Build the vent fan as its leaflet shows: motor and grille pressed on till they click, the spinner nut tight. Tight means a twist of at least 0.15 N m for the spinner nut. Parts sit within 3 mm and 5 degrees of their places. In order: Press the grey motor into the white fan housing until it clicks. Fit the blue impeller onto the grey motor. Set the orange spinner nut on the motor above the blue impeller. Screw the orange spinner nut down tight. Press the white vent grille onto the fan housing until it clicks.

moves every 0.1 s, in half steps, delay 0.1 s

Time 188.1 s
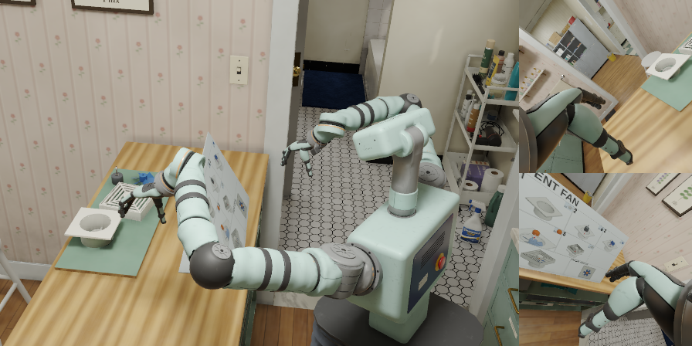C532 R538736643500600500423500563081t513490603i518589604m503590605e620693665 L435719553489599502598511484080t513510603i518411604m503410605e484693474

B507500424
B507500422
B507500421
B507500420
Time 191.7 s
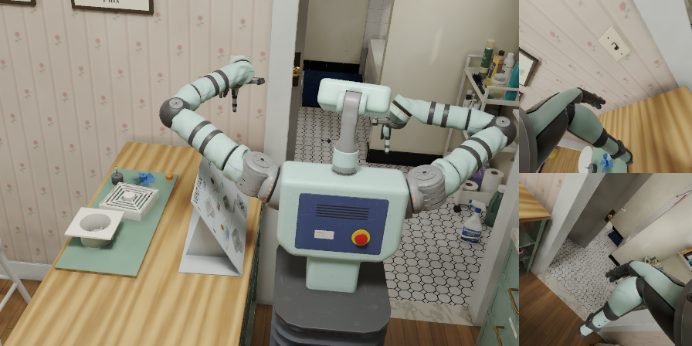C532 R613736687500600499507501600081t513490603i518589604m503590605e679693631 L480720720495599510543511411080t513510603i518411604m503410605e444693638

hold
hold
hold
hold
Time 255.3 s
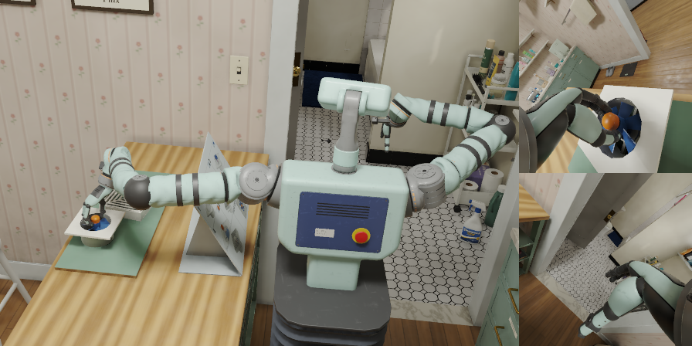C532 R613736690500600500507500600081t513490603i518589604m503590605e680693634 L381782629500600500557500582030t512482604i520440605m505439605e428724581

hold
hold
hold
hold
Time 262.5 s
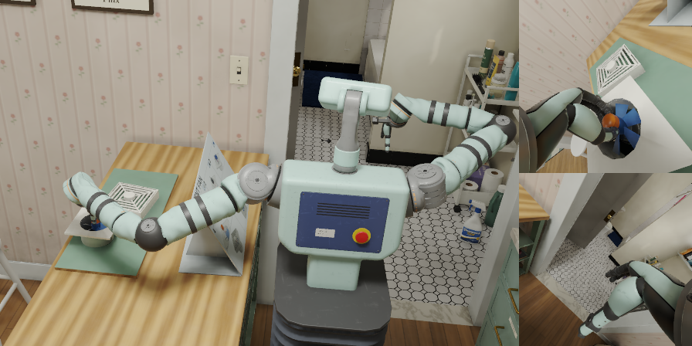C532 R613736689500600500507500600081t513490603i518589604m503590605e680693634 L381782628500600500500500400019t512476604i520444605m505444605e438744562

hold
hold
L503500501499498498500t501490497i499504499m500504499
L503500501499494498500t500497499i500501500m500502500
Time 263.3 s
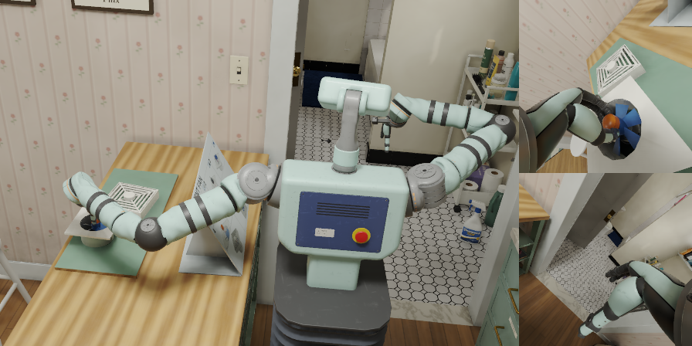C532 R613736690500600500507500600081t513490603i518589604m503590605e680693634 L381782629500600499514499401023t512479604i520443605m505443605e438743562

L503494498500394500500t501502500m500497500e515476458
L504496499501392502500t500502500i500499500e509496482
L503496501501392502500t500502500i500499500
L501496502501392502500e483494526
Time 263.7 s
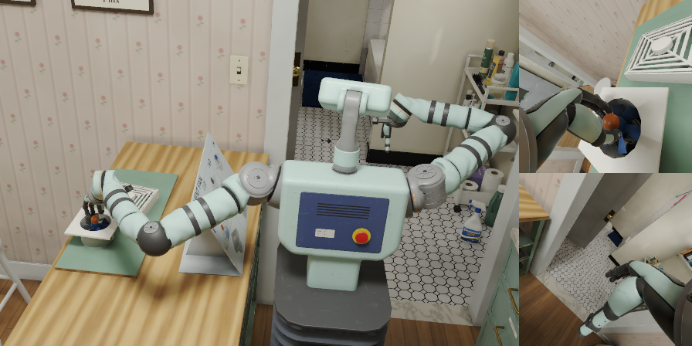C532 R613736689500600500507500600081t513490603i518589604m503590605e680693634 L381782628501600499581499441028t513481604i520441605m505440605e441740554

L500496500501392502500
L500496500498390501500m500499500
L502496499498390501500i500499500
L502494499498390501500
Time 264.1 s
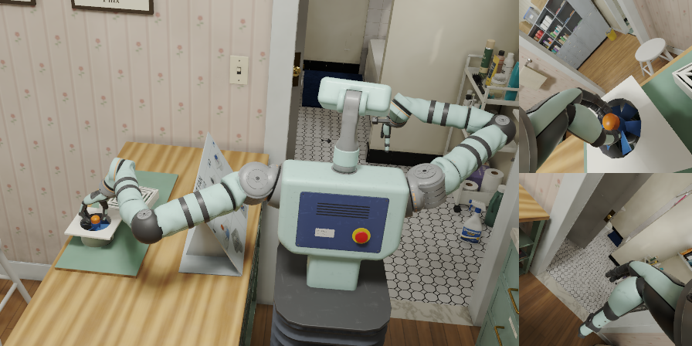C532 R613736689500600500507500600081t513490603i518589604m503590605e680693634 L381782629501600501598499521030t513482604i520440605m505440605e436738562

L502494499497392499500e461424593
L501492497496400501500e471404597
L501490497497436502500e485436568
L501490497e497476524
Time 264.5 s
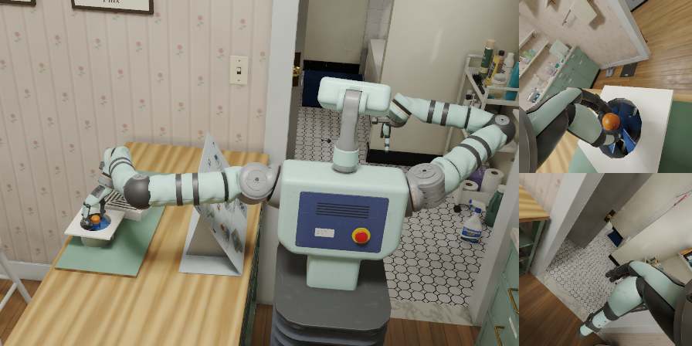C532 R613736690500600500507500600081t513490603i518589604m503590605e680693634 L381782629500600500557500582030t513482604i520439605m505439605e428723581

L502494496499496498500
hold
L502496499500500500500
L502496499t500497500i500501500m500502500
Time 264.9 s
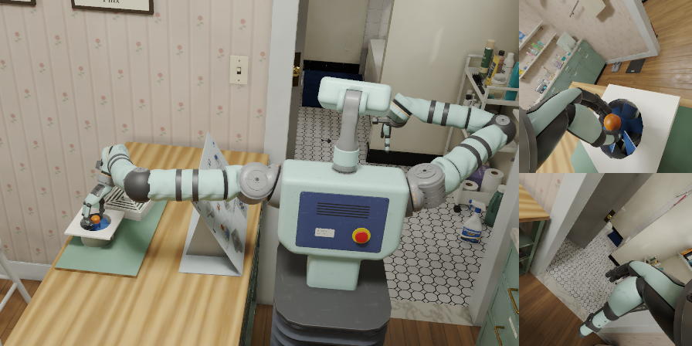C532 R613736689500600500507500600081t513490603i518589604m503590605e680693634 L381781629500600499553500585030t513482604i520439605m505439605e428720585

L502496499500502500500t500495500i500504500m500504500
L503496498500504500500m500504500
L502496496501506502500t500496500m500504500
L502496496501506502500t500496500i500499500m500505500
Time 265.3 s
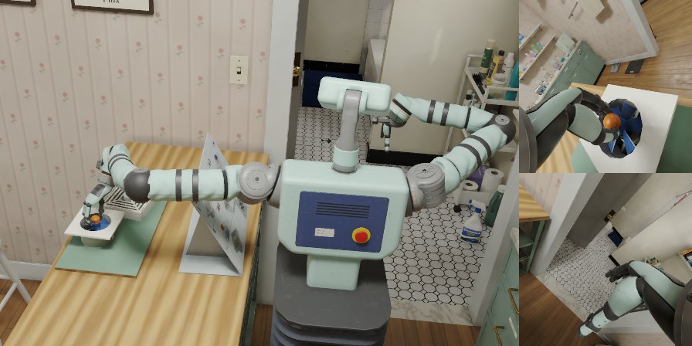C532 R613736690500600500507500600081t513490603i518589604m503590605e680693634 L381781629500600499555501584023t513478604i520442605m505442605e428720584

L502496496500506500500t500501500m501500500
L501498497500510500500t500495499i500502500m500501499
L502500499500520500500t500490497i499505499m500503498
L502502499500536500500
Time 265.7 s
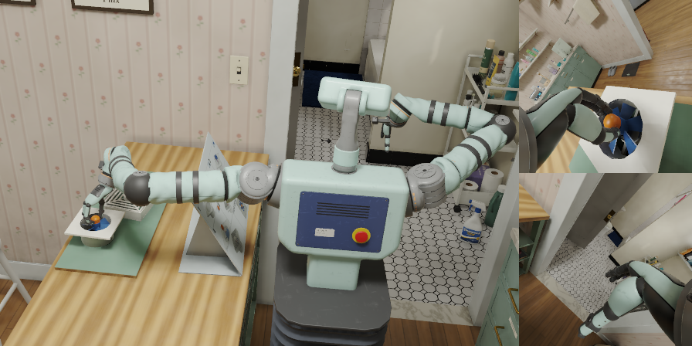C532 R613736690500600500507500600081t513490603i518589604m503590605e680693634 L381781629500600500561500579022t513478604i520442605m505443605e428722582

L501502497502568499500t500493498i499502499m500503499
L502502496502594499500t500493498i500503499m500504499
L502502496500606500500t501491498
L501502497500608500500t500490498i500505500m500505499
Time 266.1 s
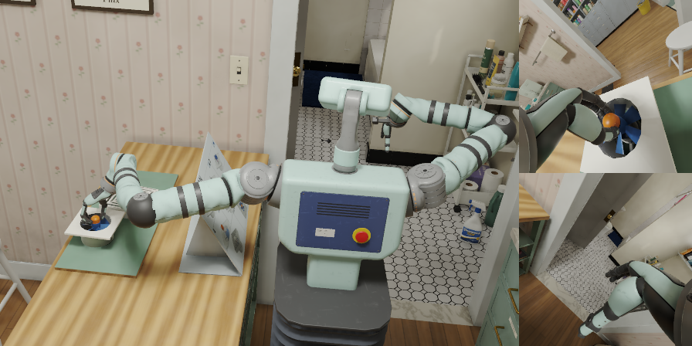C532 R613736689500600500507500600081t513490603i518589604m503590605e680693634 L381782629501600500597499524020t513476604i520443604m505443605e433733565

L502502499500610500500t500489497i499505499m500506498
L502502499503610501500
L500502500503610501500i499505499e530536466
L499502498502608499500e519540489
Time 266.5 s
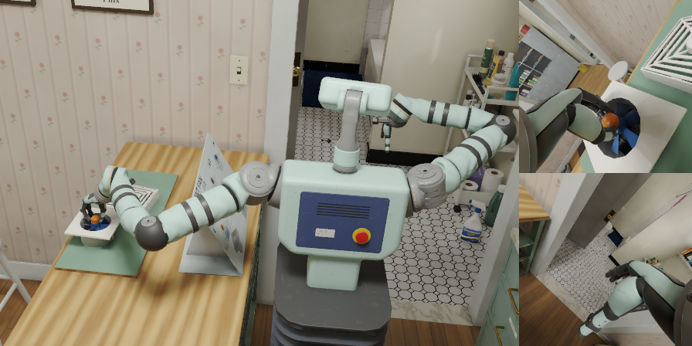C532 R613736689500600500507500600081t513490603i518589604m503590605e680693634 L381782628500600499583499444020t512476604i520443605m505443604e441740554

L502502499502608499500
L500502500502608499500
L500502500502604499500e479514551
L501500502502592499500
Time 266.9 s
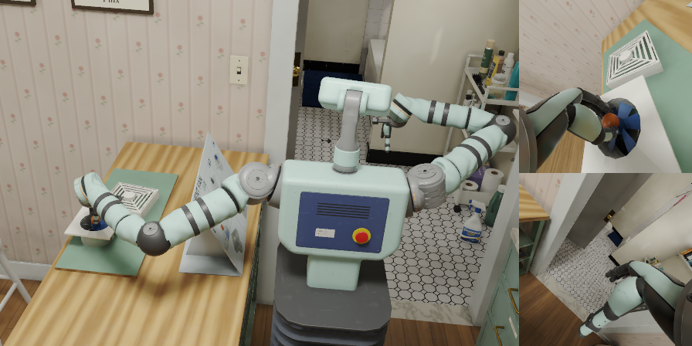C532 R613736689500600500507500600081t513490603i518589604m503590605e680693634 L381782628500600499526499403020t512476604i520443605m505443604e440743557

L501500502502556499500
L503500501502520499500
hold
hold
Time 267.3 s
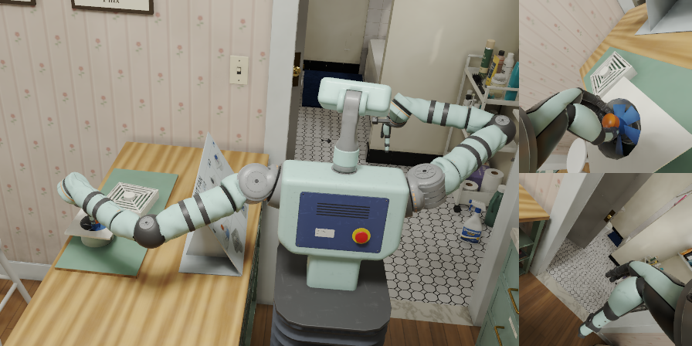C532 R613736689500600500507500600081t513490603i518589604m503590605e680693634 L381782628500600500491500400020t512476604i520444605m505444604e436744565

L503498501500498500500t501491498i500503499m500504499
L503498501500494500500t500497500i500501500m500501500
L503496501500480500500t500501500i500499500m500499500
L503494501499462498500t500501500i500498500m500499500
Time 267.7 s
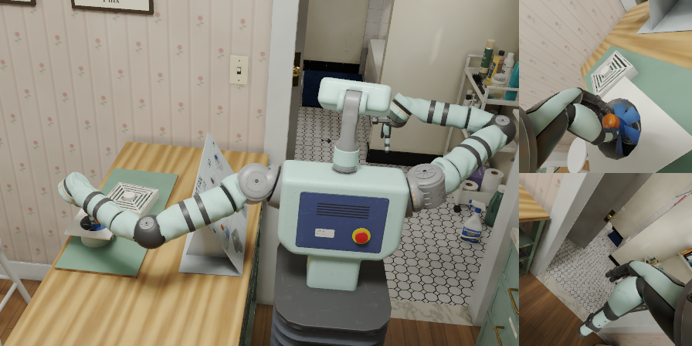C532 R613736689500600500507500600081t513490603i518589604m503590605e680693634 L381782628500600500495500400021t512478604i520444605m505444604e436744565

L503494498499432498500t501501500i500498500m500498500
L503494498500406500500t501502500i500497500m500497500e525486444
L503492498501394502500i500498500m500498500
L504494499501392502500e508492483
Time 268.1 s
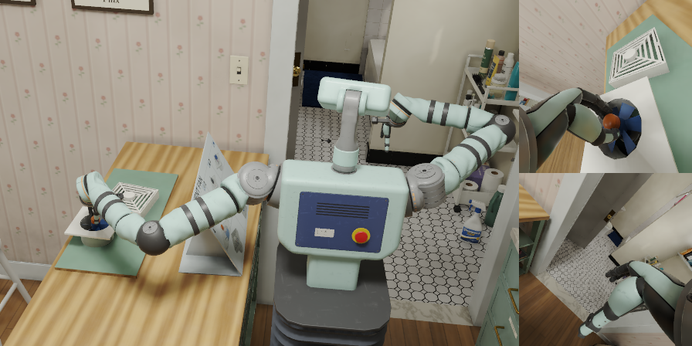C532 R613736689500600500507500600081t513490603i518589604m503590605e680693634 L381782628501600498551498414026t512480604i520441605m505441604e440742556

L503498501501392502500t500502500i500499500m500499500e500514507
L501498502501390502500
L501496502501392502500
L500494500499392503500
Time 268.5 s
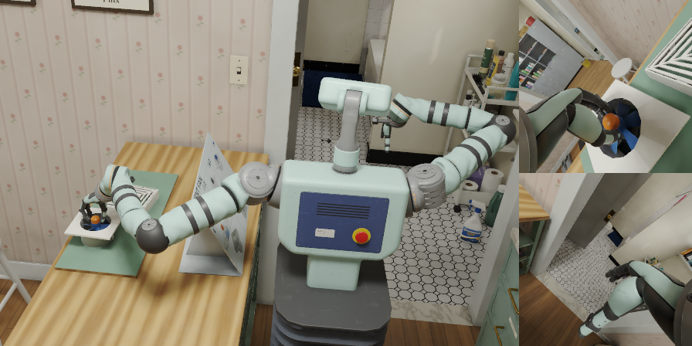C532 R613736689500600500507500600081t513490603i518589604m503590605e680693634 L381782629501600500598499479029t512481604i520440605m505440605e440741556

L501494497498390501500
L501494497497390499500t500501500i500499500
L502494499497394499500m500499500e461432593
L502494499497400499500e470404595
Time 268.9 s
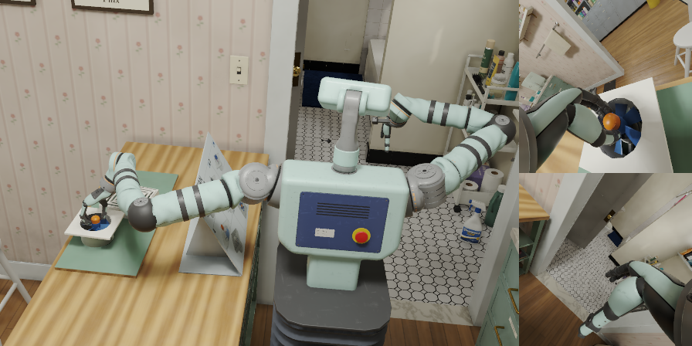C532 R613736690500600500507500600081t513490603i518589604m503590605e680693634 L381782629501600501581499558030t512482604i520439605m505440605e432735571

L501492497498434501500e484422569
L501490497498476501500
L502492496
hold
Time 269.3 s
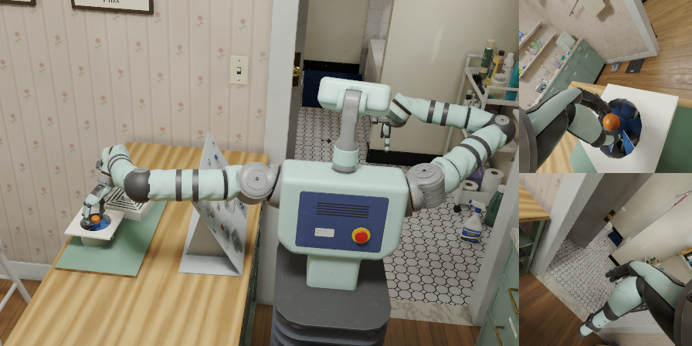C532 R613736690500600500507500600081t513490603i518589604m503590605e680693634 L381781629500600500553500585031t512482604i520439605m505439605e428720584

hold
hold
L502496499500502500500t500495500i500504500m500504500
L502496499500504500500
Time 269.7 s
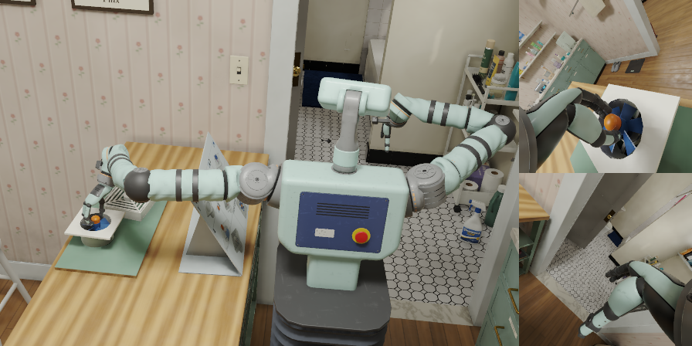C532 R613736689500600500507500600081t513490603i518589604m503590605e680693634 L381781629500600500553500585031t512482604i520439605m505439605e428720584

L503496498500506500500i500504500
L502496496501506502500t500496500i500504500m500504500
L501498497501506502500t500496500i500499500
L502498499500510500500t500501500m500504500
